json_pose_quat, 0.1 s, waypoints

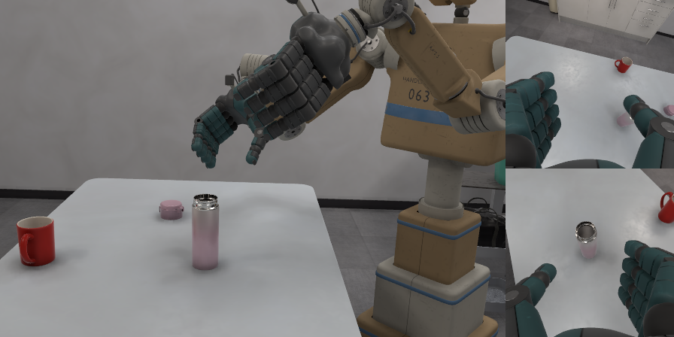R 599 -286 1042, 62 27 -74, 34 -94 -6, 107, tips 0 -69 181, 43 64 183, 14 64 183, -14 64 183, -43 64 183. L 810 19 1231, 59 -53 -60, -56 -81 16, 108, tips 0 69 181, 43 -64 184, 14 -64 184, -14 -64 184, -43 -64 184. Camera 1458 672 1353, -68 -69 -26, -72 70 3
{"right": {"position": [0.599, -0.286, 1.042], "rotation": [0.091, -0.919, -0.153, -0.352], "gripper": 0.107, "thumb": [0.000, -0.069, 0.181], "index": [0.043, 0.064, 0.183], "middle": [0.014, 0.064, 0.183], "ring": [-0.014, 0.064, 0.183], "little": [-0.043, 0.064, 0.183]}, "left": {"position": [0.810, 0.019, 1.231], "rotation": [0.200, 0.865, -0.232, 0.397], "gripper": 0.108, "thumb": [0.000, 0.069, 0.181], "index": [0.043, -0.064, 0.184], "middle": [0.014, -0.064, 0.184], "ring": [-0.014, -0.064, 0.184], "little": [-0.043, -0.064, 0.184]}}

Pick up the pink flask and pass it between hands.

{"right": {"position": [0.620, -0.279, 1.042], "rotation": [0.077, -0.928, -0.157, -0.328], "gripper": 0.098, "thumb": [0.000, -0.061, 0.181], "index": [0.043, 0.060, 0.183], "middle": [0.014, 0.060, 0.183], "ring": [-0.014, 0.060, 0.183], "little": [-0.043, 0.060, 0.183]}, "left": {"position": [0.782, 0.004, 1.191], "rotation": [0.243, 0.803, -0.273, 0.471], "gripper": 0.099, "thumb": [0.000, 0.060, 0.181], "index": [0.043, -0.061, 0.184], "middle": [0.014, -0.061, 0.184], "ring": [-0.014, -0.061, 0.184], "little": [-0.043, -0.061, 0.184]}}
